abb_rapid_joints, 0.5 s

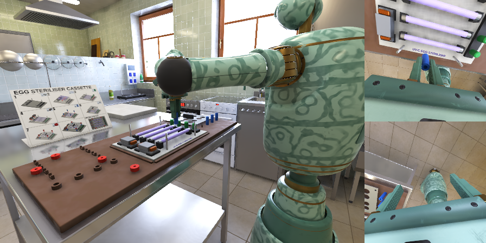R joints 140 68 -126 109 -109 109 -136, 426 -376 212, -1 1 -100, -69 -72 0, 110. L joints 83 73 -68 120 134 -123 -81, 397 349 157, 0 -1 -100, 17 -98 1, 17. Torso joints 339. Base. Camera -158 823 323, 71 -65 -26, -68 -73 -3
T_ROB_R: MoveAbsJ [139.6,67.9,-126.2,108.5,-109.1,108.8,-135.6], vmax, fine, tool0;
T_ROB_R: g_MoveTo 110.0;
T_ROB_L: MoveAbsJ [82.8,73.4,-67.6,119.7,134.0,-123.5,-81.4], vmax, fine, tool0;
T_ROB_L: g_MoveTo 16.8;
Set_torso [338.9];
Set_base [0.0,0.0,0.0];

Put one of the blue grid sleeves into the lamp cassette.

T_ROB_R: MoveAbsJ [139.6,67.8,-126.2,108.5,-109.1,108.8,-135.6], vmax, fine, tool0;
T_ROB_L: MoveAbsJ [78.0,85.9,-64.8,118.2,132.0,-118.6,-97.8], vmax, fine, tool0;
T_ROB_L: g_MoveTo 0.0;
